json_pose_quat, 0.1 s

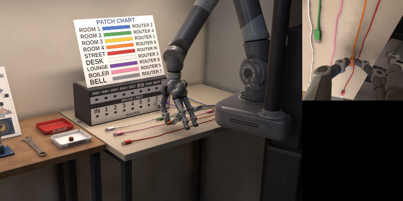R 380 122 49, 0 8 -100, -100 2 0, 10, tips 0 -19 175, 30 102 173, 0 14 177, -30 102 173. Base. Camera -509 1372 604, 60 -75 -29, -78 -62 0
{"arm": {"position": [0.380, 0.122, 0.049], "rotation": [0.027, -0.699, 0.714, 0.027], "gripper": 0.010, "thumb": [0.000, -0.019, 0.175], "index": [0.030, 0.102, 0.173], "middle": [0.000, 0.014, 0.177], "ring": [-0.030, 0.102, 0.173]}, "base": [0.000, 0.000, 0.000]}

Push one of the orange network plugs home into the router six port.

{"arm": {"position": [0.382, 0.121, 0.053], "rotation": [0.027, -0.692, 0.720, 0.027], "gripper": 0.000, "thumb": [0.000, -0.006, 0.169], "index": [0.030, 0.100, 0.174], "middle": [0.000, -0.006, 0.168], "ring": [-0.030, 0.100, 0.175]}}
